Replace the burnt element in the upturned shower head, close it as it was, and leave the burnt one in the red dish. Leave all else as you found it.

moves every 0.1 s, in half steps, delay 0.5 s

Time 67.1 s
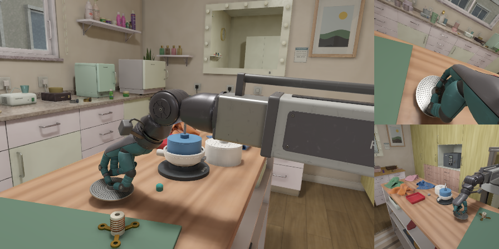C512 R459567378483597481425500566001t518531605i519562604m507532571r492528565l483531557e514520362

hold
R499508502496500495500
R499516502493500492500
R499520502492500489500
R501520503493500492500
R501516503
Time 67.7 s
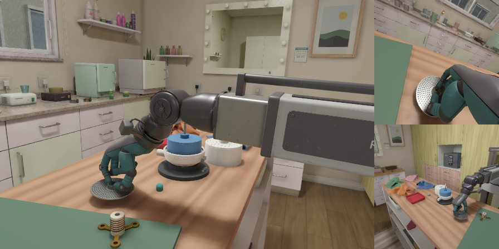C512 R459567378483597481425500566001t518531604i519563605m507533570r492529564l483531557e514520362

R499512502t499504497i500493497
R499502502t500501499i500498499r500500499
R499496502t500499500i500501500r500500499l500500499
R499494502r499500500l500500499
R500494500t500499500i500501500r499500500l500500501
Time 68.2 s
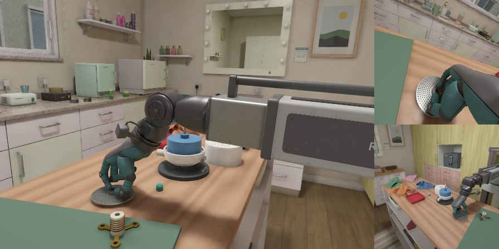C512 R459571378489596476425508566001t518531604i519563605m507533570r492529564l483531557e511521364

Rt500499500i500501500r500500501l500500501
Rt500497500i500503501m500500501
Rt499494500i499507500m500501506r500500503l501499504
Ri499506500m500502509r500499506l500500504
Rm500502509r499501509l500501507
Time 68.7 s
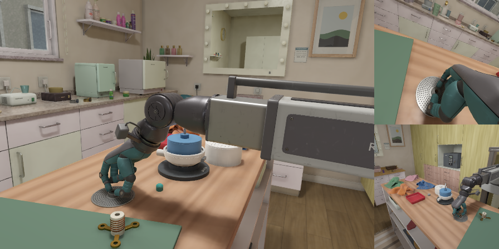C512 R459571378489596476425509566003t518530604i519564605m507533570r492529564l483531556e511521364

R501498503m499502508l500501505
R502482505m499502507r499503507l500501509
R507464508t499499500i499501500m500501506l500501507
R520442522t499497500i499503499m500501503r500501503
R535430537502500501500m500501502
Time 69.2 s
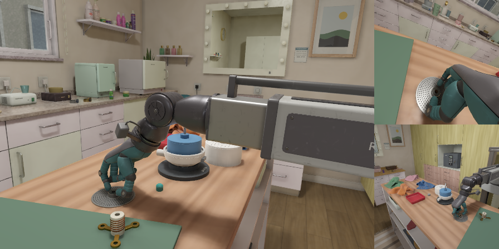C512 R459571378489596476425509566013t518525604i518571606m507534577r492528569l483531560e511521364

R546426550l500501502
R551428557503500504500m500500501
R555432562m500500501
R557434563501500503500l500500501
R559438563503500504500
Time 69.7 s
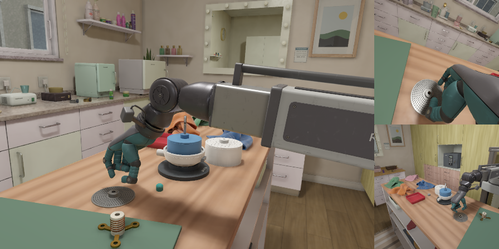C512 R462562381489596476426508566017t517523604i517573605m506536585r491531578l482532569e513515366

R561440564
R562444567504500502500
R562448570
R566458572503498504500
R565474569
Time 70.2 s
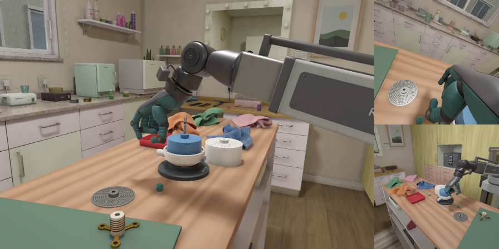C512 R476543396486596477425505566019t517521605i517575605m506536587r491531578l482532570e525501377

R544518549502500501500
R519556524
R504564509
R501546503
R497526501
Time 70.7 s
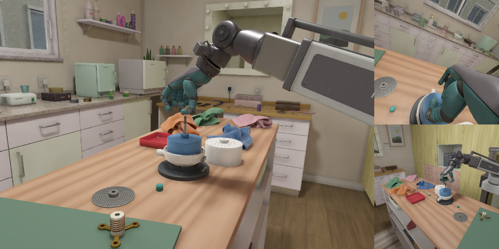C512 R493530414483596480425501566019t517521605i517575605m506536587r491531578l482532570e540490390

R498514499
hold
hold
hold
hold
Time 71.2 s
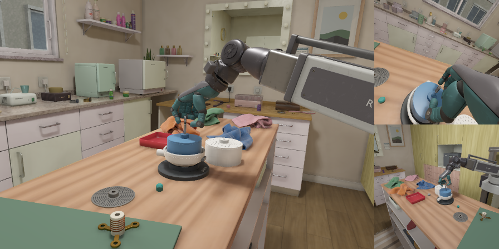C512 R497541419483597480425500566019t517521605i517575605m506536587r491531578l482532570e545498395

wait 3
R497500501
hold
R497502501
hold
hold
R499514502
R497528501t500502499i500499500
R498532499t501505499i501495500
R498526499t501508499i501492500
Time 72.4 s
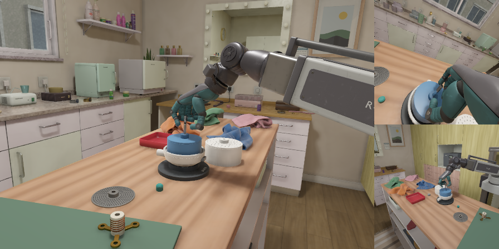C512 R497542419483597480425500566019t517521605i517575605m506536587r491531578l482532570e545499395

R499518502t501510500i501490500
R499510502t500503500i499500500
Rt500501499i500498499m500499498r500500498l501500499
Rt500504498i501495497m500498496r500499496l501499496
R497502501t501507497i502491496l502499496
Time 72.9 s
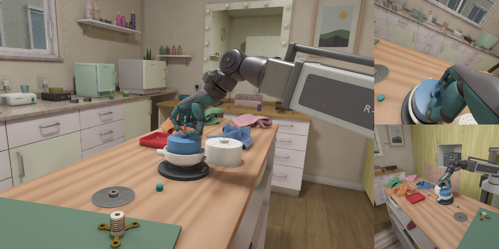C512 R497546419483597480425500566017t517523604i517573605m506536587r491531578l482532570e545503395

Rm500498496r500499496l502499496
Rt501509497i501491497m500498496r500499496l501499496
Rm500498496r500499496l501499496
R499500502t501510497m500499496r500499496l501499496
R499492502m500499496r500499496l501500496
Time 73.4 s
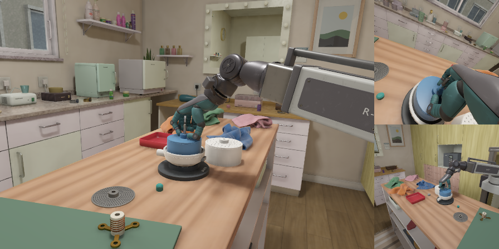C512 R497549418483597480425500566006t518530603i518566604m506536585r491531577l482532569e545505394

R497480501i502491496m500499496r500499496
R497462501t501510495m500499496r500499496l500500498
R499448502m500499496r500499496l500500498
R499440502
R497436501i501492496m500500497r500500496l500501499
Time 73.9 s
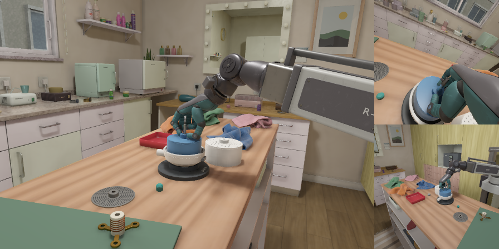C512 R497548419483597480425501566003t518530604i518565605m506533578r492529571l484530561e545505394

R497436501
R499436502
R500436500m500501498r500501497
R500436500
R495438502
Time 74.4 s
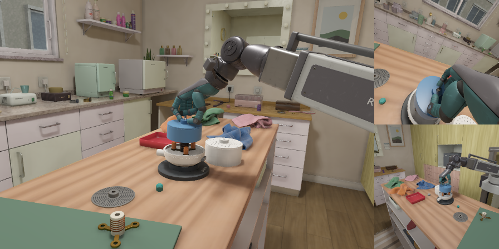C512 R497537419483597481425500566002t518530604i519564605m507531573r492528567l484530557e545496395

R486444504
R458476507
R426514510
R407542513500502500500
R403554516
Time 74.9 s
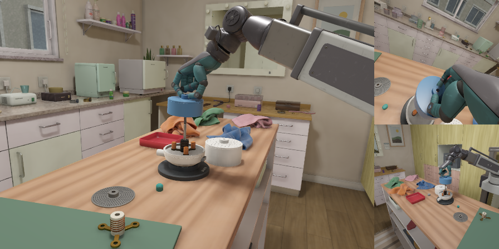C512 R497520419483597481425500566003t518530604i518564605m507532570r492529564l483531556e545482395

R404560514
R407564513
R409568513
R411570513499502502500
R414572513
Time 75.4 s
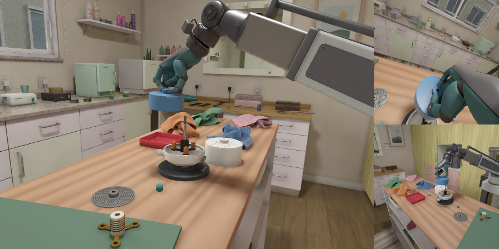C512 R482520421484597480425501566003t518530604i518564605m507532570r492529564l483531556e533479398

R418576513502502501500
R428578511502502501500
R441576509
R462562507
R482544504
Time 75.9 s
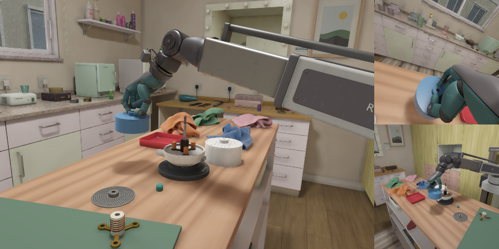C512 R458537424484597480426501567003t518530604i518564605m507532570r492529564l483531556e511492402

R495528502
R498514499
R500506500
hold
hold
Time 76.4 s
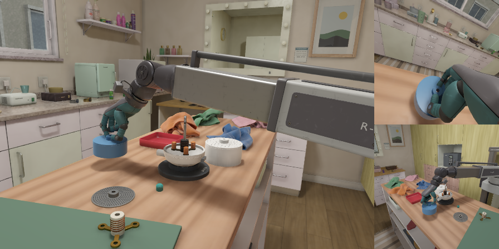C512 R443555426483597480426501568003t518530604i518564605m507532570r492529564l483531556e495508405

hold
R500510500497500496500
R502520501494500494500
R502524501494500494500
R499518502
R499512502
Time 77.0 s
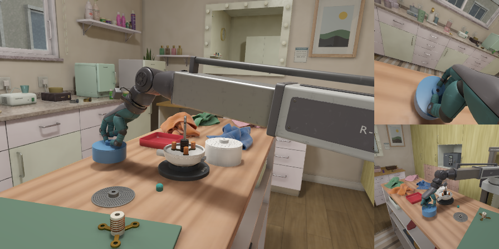C512 R443558426483597481426501568003t518530604i518564605m507532570r492529564l483531556e495511405

R500506500t501508496i501494498r500500499
R500500500t500503499i500498499l500500501
R500496500t500499500i500501500r499500500l499500500
R499494502r499500500l501500500
R499494502t500498500r500500499l501500500
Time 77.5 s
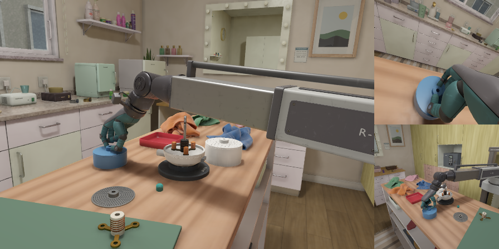C512 R443562426486596477426505568003t518530604i518564605m507532570r492529564l483531556e494514406

Ri500501500r501500500l501500500
R500498500t500496501i500503500
R500498500t499494500i499506500m500500505r500500503l500500502
Rt499495500m500501510l500500508
Rt499498499m500501511r499501509l500499509
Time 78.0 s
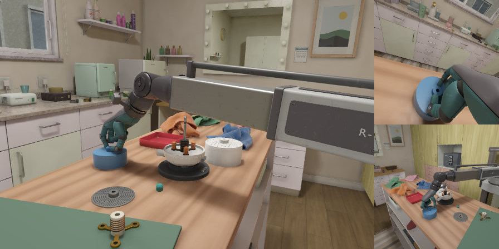C512 R443562426486596478426505568005t518529605i518566605m507532570r491529565l483531556e494514406

Rm500503510l499501507
R502490501500502500500m500503508r499501504l500500504
R507470499501502498500r500501503l500501502
R520454497505506491500t500503500i500497500r500502504l500501506
R539450496512512482500t500503499i500497499r500501503l500501505
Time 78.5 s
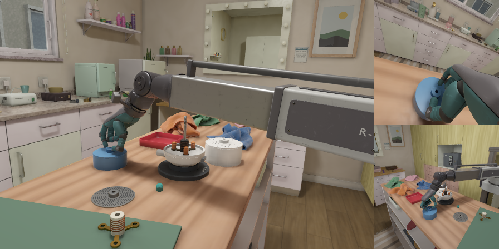C512 R443561426486596478426505568014t517523605i517572605m507533576r492529568l483531560e494513406

R554454493516518475500t500501500i500499500m500501501r500501503l500501504
R561460492518520471500i500499500r500500501
R561466492519520469500t501503499i501496499m500500499r500500498l501500499
R561472492519520469500t501500500i500499500m499500500r499500500l500500501
R561478492519520469500t500502499i500498499r500500499
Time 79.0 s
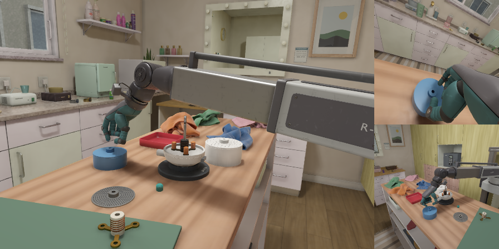C512 R446555425489597480429506570014t517525604i517571605m507536586r492531576l482531568e494508405

R561482492519520469500t500499501i500501501m500500501r500500501
R560484494521520470500
R562486495521522470500i500501501
R563492493519522469500
R563496493519520469500r500500499
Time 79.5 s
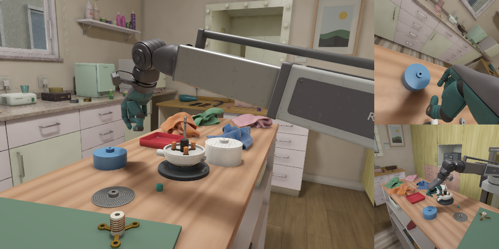C512 R463546424512599497444509583010t518527603i518568605m506536586r491531578l482532570e496497393

R558504493519520469500
R556512494516518470500
R545522497513516475500
R528532499509510484500
R512532499
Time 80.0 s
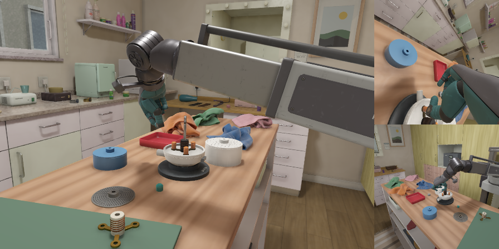C512 R480542422537593509463506593011t517526604i518569605m506536587r491531579l482532571e497496383

R502524501
R499512502
R499504502
hold
hold
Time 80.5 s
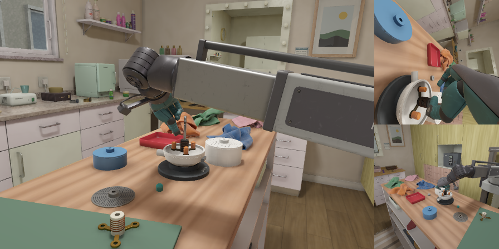C512 R492546421555582514475500597011t517526604i518569605m506536587r492531578l482532571e496504377

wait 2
R500516504
R499530506t500502500i500498500
R499534506t500505500i500495500
R498528504i500495499
R499520502i501495499
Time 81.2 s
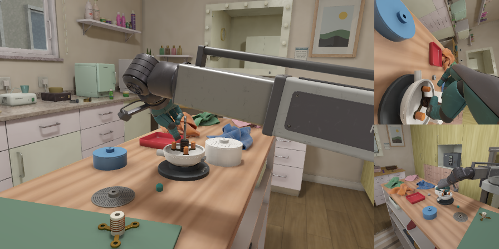C512 R492548421555582514475500597011t517526604i518569605m506536587r492531578l482532571e496507377

R499512502t500502500i501495499
Ri501495499
Rt500502500i500495499
R500500500t500503500i500495499
Rt500504500i500499500
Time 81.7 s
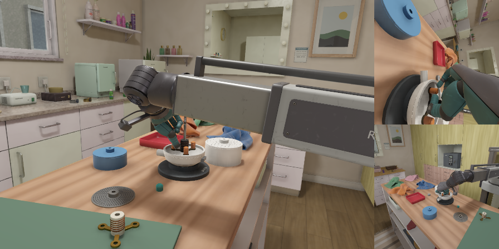C512 R492555422556582514475500597005t517530604i518565605m506536587r492531578l482532571e496512378

Rt500504500i500501500
Rt501502498i501496498
Rt501508494i502489493m500499496r500499496l501500497
Rt502514491i504483489m500498496l502499496
Rt502516490i504484488m500498496r500499496
Rt502517489i504484489m500498496r500499496l502500496
Rm500498496r500499496l502500496
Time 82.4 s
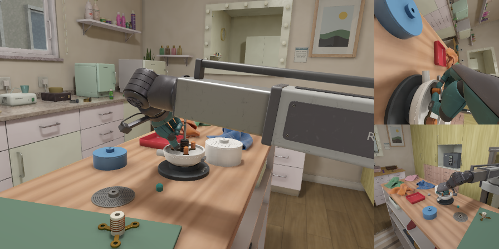C512 R492556422555582514475500597000t517535605i519560604m506536587r492531578l482532571e496513378

R502492501t502517489m500499496r500499496
R501484503m500499496r500499496l501499496
R501482503m500499496r500499496l500499496
R500490500m500499496r500499496
R500498500t502517487m500499496r500499496l500500498
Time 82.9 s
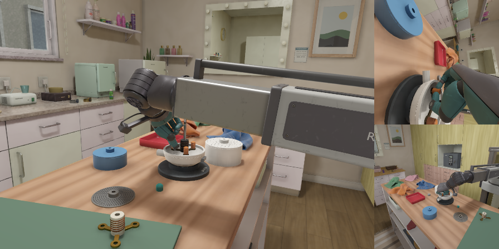C512 R492556422556582514475501597000t517536604i519556603m507534581r492530574l483531565e496513378

Rm500499496r500499496l500501498
R499500502
Ri503485490m500500497r500500497
R499496502t502515488i503487491l501501499
R499482502t501512491i502490494m500501498r500501498
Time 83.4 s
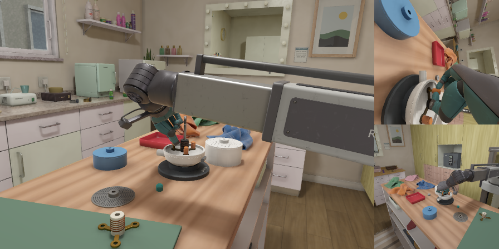C512 R492553422555582514475501597000t517536605i519556603m507532575r492529569l483530559e496511378

R496468500501500498500t501509493i501492496r500501498
R475474487500498496500t501507494i501494497r500501498
R450492475499496490500t501506495i501495498
R429520467496496486500t501504496i501496498
R421544462497496485500t500502497i500498499m500500502l500499503
R430560465498496487500t500501497m500501504r499500502l500499505
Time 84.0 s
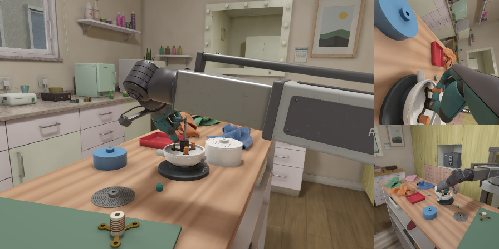C512 R492551422555582514475500597000t517536605i520556603m507532570r492528565l483531556e496510378

R446564473499496490500m500501506r499501503l500500506
R469552486t499501498m500501505r499501503
R487538495498498499500
R496524498i501496498l501500502
R500514500
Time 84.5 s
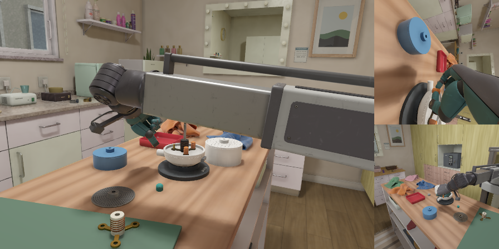C512 R477554414563576515472504596000t518536604i519559605m507532571r492529564l483531557e482511373

hold
hold
hold
hold
hold
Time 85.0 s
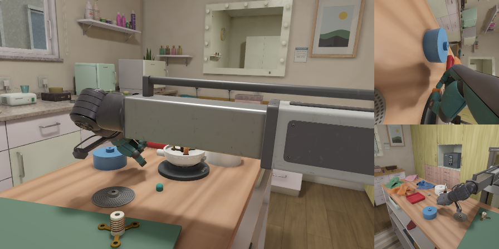C512 R471565411565574515471506595000t518536604i519559605m507533576r492530569l483531561e473522370

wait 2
R501504503503500504500
R501510503505500507500
R502514501506500510500
R502516501506500510500
R502516501505500507500
R499516502504500505500
R499512502
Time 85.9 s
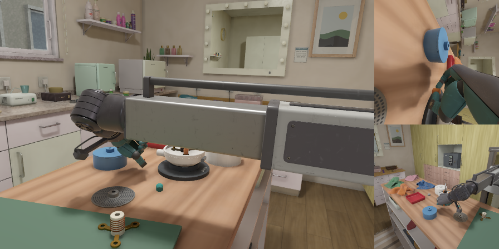C512 R472565411564575516471505595000t518536604i519559604m507533576r492530569l483531561e474523369

R499508502t500501499r500500499
Ri500499500l500500501
Rt500499500i500501500r500500499l500500499
Rr499500500l501500500
Rt500499500i500501500r499500500l501500500
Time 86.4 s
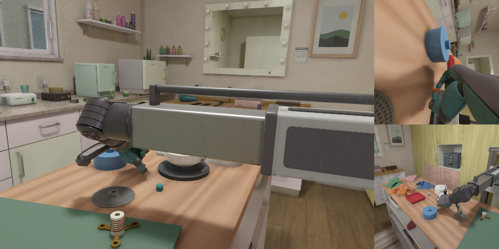C512 R472569411559578519471498596000t518536604i519559604m507533576r492530569l483531561e477527368

Rt500498500i500501500r500500501l500500501
Rt500496501i499503500r501500500
Rt500493500i499507501m500501503r500500502l500500502
Rt499492500i498508500r500501503l500500502
Rt499495499i499506500m500501503l500500502
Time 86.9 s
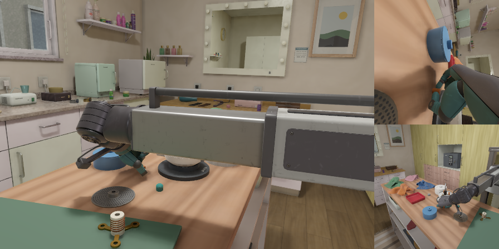C512 R472570411559578520471498596000t518535604i519560605m507533577r492530569l483531561e477527368

Rm500501503r500501503l500501502
R502496501m499501503r500501505l500502507
R502478501m499501503
R502458501499502502500m500501503
R511440501501512510500m500501503
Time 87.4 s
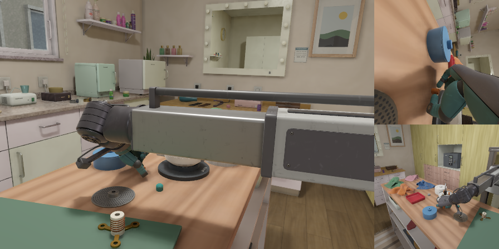C512 R472570411559578520471498596007t518528604i518566605m507534579r492530572l482531563e477527368

R521430502505522516500m500501503l500500501
R528430504507526522500l500500501
R530436503506528523500m500500502
R530442503505530525500m500500502
R529448502506530523500
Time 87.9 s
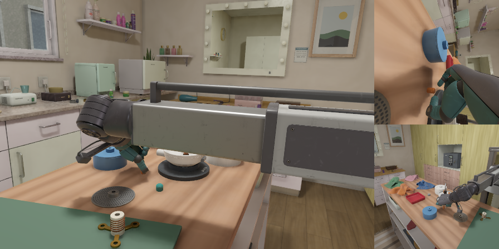C512 R472566411559579519471498596011t517526603i517569605m506535583r492532578l482532569e477524368

R530452500507530524500
R530454500507530524500
R530458503506530523500
R530462503506530523500
R530466500505530525500
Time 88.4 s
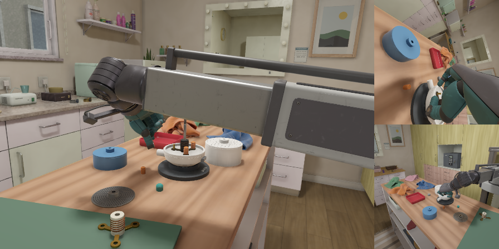C512 R478549411546588511494491599011t517526603i517569605m506536586r492532578l482532570e483508369

R530468500505530525500
R530474500506530523500
R531478501506530523500
R530488500506528523500
R530496500506528523500
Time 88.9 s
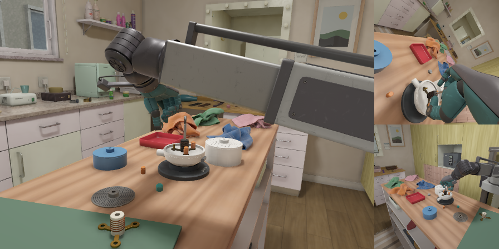C512 R485538411527596506524487596011t517526603i517569605m506536587r492532578l482532570e491496371

R530510500506530523500
R528530499506530523500
R522558501505524521500
R516578500503516515500
R509572500502510508500
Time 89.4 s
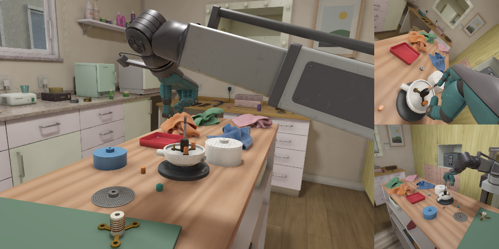C512 R492532411506600507551491586011t517526603i517569605m506536587r492532578l482532570e500490372

R504550502
R499528502
R499516502
hold
hold
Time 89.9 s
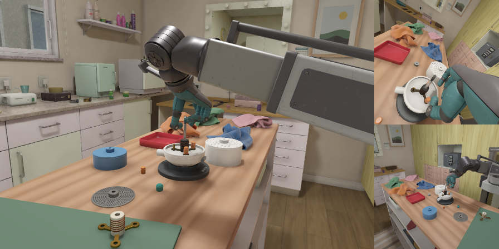C512 R498542411489599512570499572011t517526603i517569605m506536587r492532578l482532570e509498371

hold
hold
hold
R499514502
R499526502t500501501i500498500
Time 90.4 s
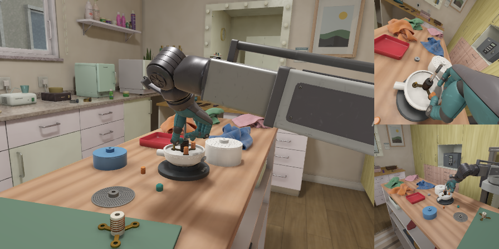C512 R499550411488598513571500570011t517526603i517569605m506536587r492532578l482532570e510504371

R499530502t500505501i500495500
R499526502
R499518502t500504500i501495500
R500510500i501495499
R500506500t500502500i501495499
Rt500502500i500495499
Rt500503500i500495499
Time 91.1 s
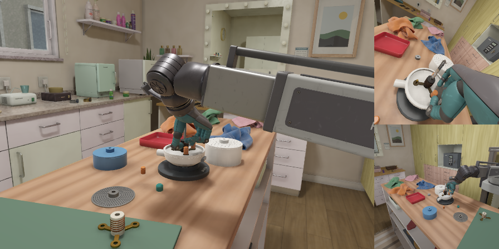C512 R499554411488598513571500570009t517527604i518567605m506536587r492532578l482532570e510508371

Rt500503500i500500499
Rt500504500
Rt501502498i501496497
Rt501508495i502489494m500499497r500499496l501499498
R499500502t502514491i504483490m500498496l501499496
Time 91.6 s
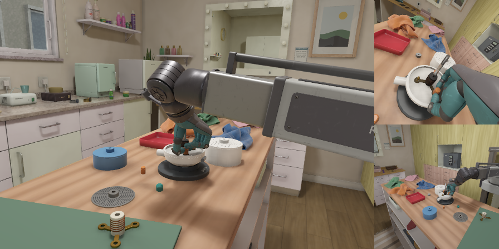C512 R499557411488598513571500570001t517532604i519560605m506536587r492532578l482532570e510510371

Rt502516490i504483489m500498496r500499496l502499496
Rt502517490m500498496r500499496l502499496
Ri504484488m500498496r500499496l502500496
Rm500498496r500499496l501499496
R499494502i504483488m500499496r500499496l501499496
R499488502m500499496r500499496l500499496
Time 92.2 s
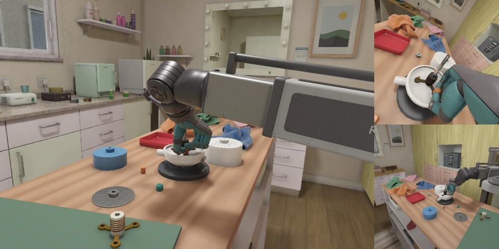C512 R499557411488598512571500570000t517535604i519558603m506535585r492531576l482531568e510510371

R500484500m500499496r500499496
R500488500t503516489i504485489m500499496r500499496
R499494502m500499496r500499496l500501499
hold
Rt502517488m500500497r500500497l500501499
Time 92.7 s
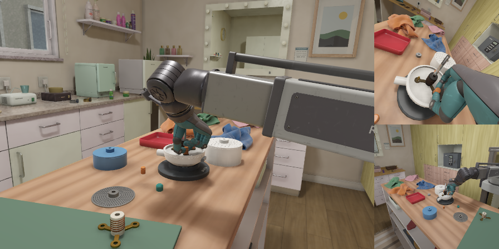C512 R499556411488598512571500570000t517536604i519557603m507532579r492530571l484530562e510510371

hold
hold
R499482502t502513491i503488493m500501498r499501498
R499460502t501510493i502491495l501500500
R498432504t501508494i501493496
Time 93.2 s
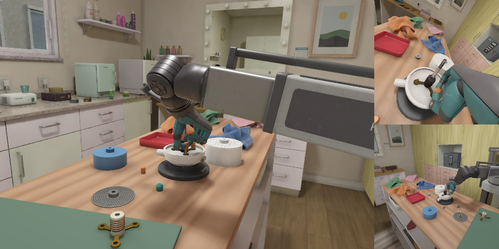C512 R499554411488598512571500570000t518536605i519557603m507531573r492528566l483530558e510508371

R494414508498498499500t500506495i501494497
R486406517497496501500t501505496i501494497
R475410530497494501500t500503497i501495498
R459442551497490501500
R442482569495486502500t500502497m500500501l501500502
